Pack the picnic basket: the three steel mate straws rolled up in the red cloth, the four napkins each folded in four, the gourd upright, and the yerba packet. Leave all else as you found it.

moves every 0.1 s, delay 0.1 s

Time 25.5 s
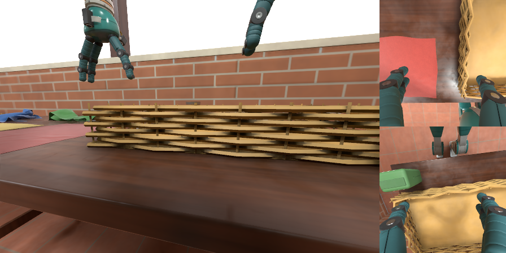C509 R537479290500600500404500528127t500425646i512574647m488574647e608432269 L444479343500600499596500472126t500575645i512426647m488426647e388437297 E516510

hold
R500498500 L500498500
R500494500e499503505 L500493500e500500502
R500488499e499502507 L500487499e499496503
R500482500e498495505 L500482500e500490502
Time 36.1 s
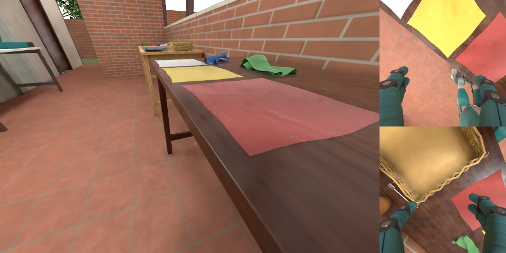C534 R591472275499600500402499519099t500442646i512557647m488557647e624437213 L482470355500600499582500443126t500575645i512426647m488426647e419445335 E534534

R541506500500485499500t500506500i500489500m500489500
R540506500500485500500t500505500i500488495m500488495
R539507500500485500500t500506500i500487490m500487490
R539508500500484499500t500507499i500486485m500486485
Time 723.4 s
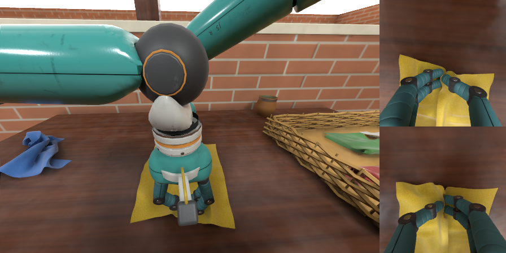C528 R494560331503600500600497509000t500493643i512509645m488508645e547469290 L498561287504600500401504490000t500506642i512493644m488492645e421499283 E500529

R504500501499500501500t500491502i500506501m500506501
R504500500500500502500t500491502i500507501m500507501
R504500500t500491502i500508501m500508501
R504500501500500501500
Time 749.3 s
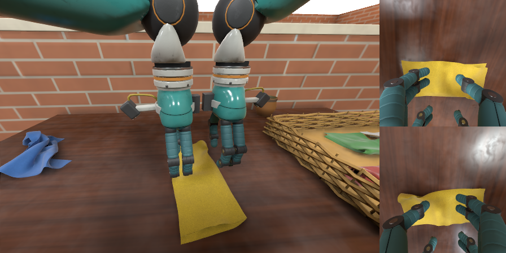C528 R518547309500600498519498402050t500466646i512533647m488533647e575446287 L494547304500600499481501598050t500534645i512467647m488467647e422475289 E500529

hold
R500501500 L500500500
R500501500500501500500
hold
R500500500500500500500
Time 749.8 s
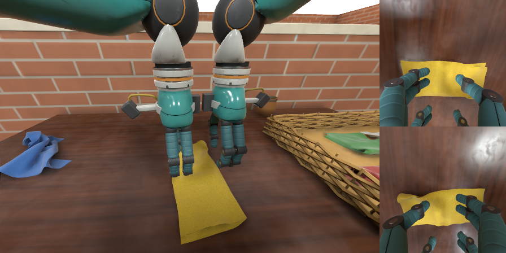C528 R518547309500600498518498402050t500466646i512533647m488533647e575446287 L494547304501600499481501598050t500534645i512467647m488467647e422475289 E500529

R500502500 L500502500
R499506501 L500506501
R499511502t500501500i500499500m500499500 L500511502t500499500i500501500m500501500e503502500
R500515503 L500515503
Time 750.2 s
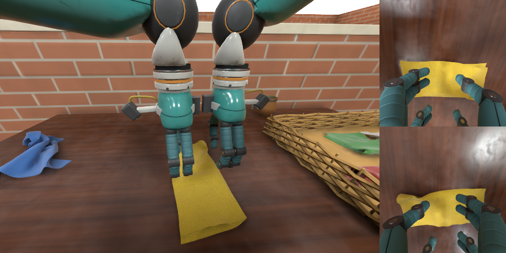C528 R517548309500600498518498402050t500466646i512533647m488533647e575447288 L494548304501600499481501598050t500534645i512467647m488467647e422476289 E500529

R500517503t500503500i500498500m500498500 L500517504501500500500t500498500i500502500m500502500
R499519502t500501500i500499500m500499500 L499520503t500494499i500504499m500505499
R499516502501499500500i500499500m500499500 L499517503t500498500i500502500m500502500
R500512502 L500512503t500501500i500500501m500499500
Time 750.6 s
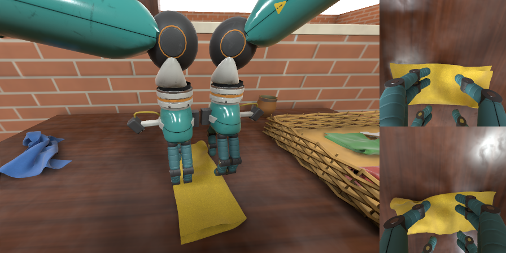C528 R517556310500600498518498402047t500468646i512532647m488532647e573452289 L494556306500600500481500598045t500531645i512469646m488469646e424479288 E500529

R500507502 L500507501i500499500m500498500
R500504501 L500503500500500501500m500499500
L500501500
hold
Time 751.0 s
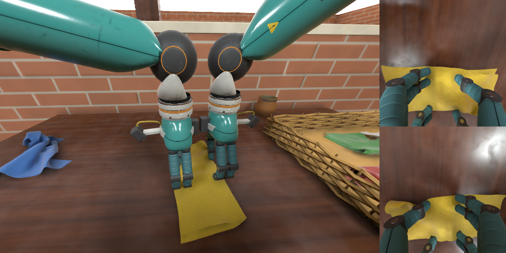C528 R517560311500600499519499402047t500468646i512531647m488531647e572455290 L494560306500600500481500598046t500532645i512469646m488469646e424481288 E500529

hold
hold
R500501500 L500501500
R500503500 L500503500
R500504500 L500505500
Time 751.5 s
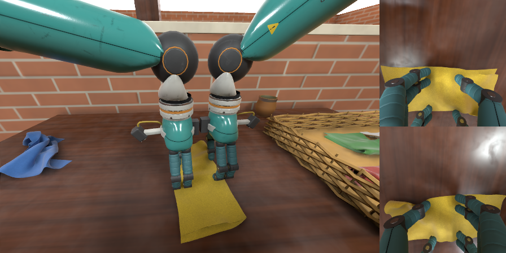C528 R517560311500600499519499402047t500468646i512531647m488531647e572455290 L494560306499600500481500598046t500532645i512469646m488469646e425481288 E500529

R500505500 L500504500
L500504500
Li500500501
R500503500 Lm500500501
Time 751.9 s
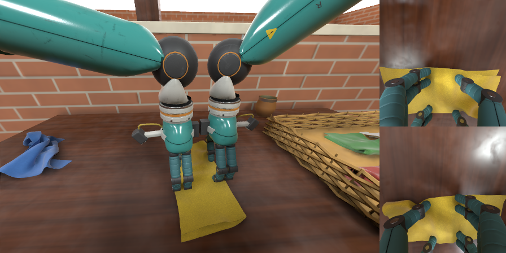C528 R517561311500600499519499402047t500468646i512531647m488531646e572456290 L494561306500600500481500598046t500532645i512470646m488469646e425482288 E500529

Li500499501
Lt500500501
Rt500500499
Rt500501500 Lt500498501i500501501m500502501
Rt500506499i500496500m500496500 Lt500495499i500504500m500504500
Rt500511498i500492499m500493499 Lt500490498i500508499m500508499
Rt500514497i500489498m500490498 L499503501500500500500t500486496i500511498m500511498
R500502501499500500500t500512497i500490498m500490498 Lt500488497i500510498m500510498
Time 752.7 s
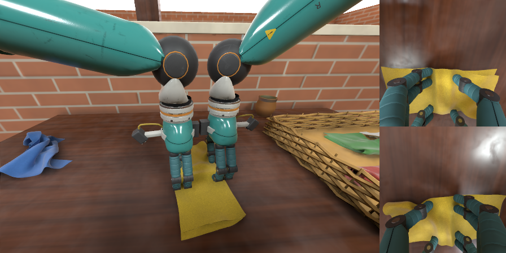C528 R517561311500600498519498402035t500475644i512526646m488527646e572456290 L494561306500600500481500598035t500525644i512474646m488474646e425482288 E500529

R500502501t500509498i500491499m500491499 L499502501500500500500t500491498i500509499m500509499
R500502501t500506499i500493499m500493499 L500502501499500500500t500493499i500507499m500507499
Rt500505499i500494499m500494499 Lt500495499i500506499m500506499
R501503500t500504500i500495500m500495500 L500502500t500496500i500505500m500505500
